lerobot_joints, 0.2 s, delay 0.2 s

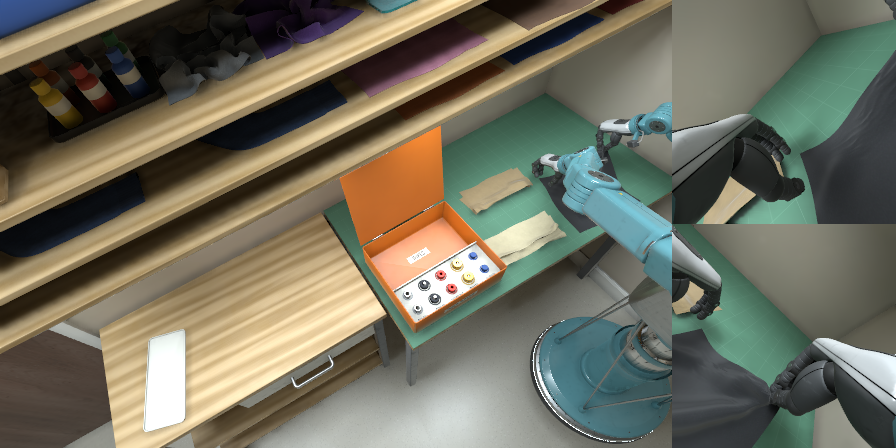R joints 34 17 -24 86 15 -71 18, 576 -202 102, 0 0 -100, 100 8 0, 0, tips 14 36 124, 22 45 124, 6 47 125. L joints 77 -5 -117 48 49 -48 87, 587 -9 43, 0 0 -100, -100 -4 0, 38, tips 15 -20 125, 21 -73 125, 4 -73 125. Torso joints 366. Base. Camera 3 845 1178, 56 -8 -83, -38 -91 -16
{"right_j1.pos": 33.8, "right_j2.pos": 16.7, "right_j3.pos": -23.5, "right_j4.pos": 86.0, "right_j5.pos": 15.1, "right_j6.pos": -71.4, "right_j7.pos": 18.0, "right_grip.pos": 0, "right_thumb_x.pos": 14.3, "right_thumb_y.pos": 36.4, "right_thumb_z.pos": 124.2, "right_index_x.pos": 21.7, "right_index_y.pos": 44.6, "right_index_z.pos": 123.6, "right_middle_x.pos": 5.8, "right_middle_y.pos": 47.2, "right_middle_z.pos": 125.1, "left_j1.pos": 76.6, "left_j2.pos": -5.2, "left_j3.pos": -117.3, "left_j4.pos": 48.4, "left_j5.pos": 48.6, "left_j6.pos": -48.0, "left_j7.pos": 86.7, "left_grip.pos": 40, "left_thumb_x.pos": 15.2, "left_thumb_y.pos": -20.2, "left_thumb_z.pos": 124.7, "left_index_x.pos": 20.9, "left_index_y.pos": -73.4, "left_index_z.pos": 125.3, "left_middle_x.pos": 4.0, "left_middle_y.pos": -73.4, "left_middle_z.pos": 125.5, "t1.pos": 365.9, "forward.pos": 0.0, "left.pos": 0.0, "turn_left.pos": 0.0}

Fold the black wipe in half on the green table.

{"right_j1.pos": 33.9, "right_j2.pos": 16.7, "right_j3.pos": -23.5, "right_j4.pos": 86.0, "right_j5.pos": 15.1, "right_j6.pos": -71.4, "right_j7.pos": 18.0, "right_grip.pos": 0, "right_thumb_x.pos": 17.3, "right_thumb_y.pos": 60.0, "right_thumb_z.pos": 114.9, "right_index_x.pos": 18.7, "right_index_y.pos": 32.5, "right_index_z.pos": 117.2, "right_middle_x.pos": 5.0, "right_middle_y.pos": 39.9, "right_middle_z.pos": 121.3, "left_j1.pos": 75.7, "left_j2.pos": -5.8, "left_j3.pos": -116.0, "left_j4.pos": 43.6, "left_j5.pos": 53.2, "left_j6.pos": -38.0, "left_j7.pos": 69.6, "left_grip.pos": 31, "left_thumb_x.pos": 15.2, "left_thumb_y.pos": -26.7, "left_thumb_z.pos": 123.7, "left_index_x.pos": 20.9, "left_index_y.pos": -68.9, "left_index_z.pos": 124.7, "left_middle_x.pos": 4.1, "left_middle_y.pos": -69.7, "left_middle_z.pos": 124.8, "t1.pos": 366.0, "forward.pos": 0.1, "left.pos": 0.1, "turn_left.pos": 0.0}
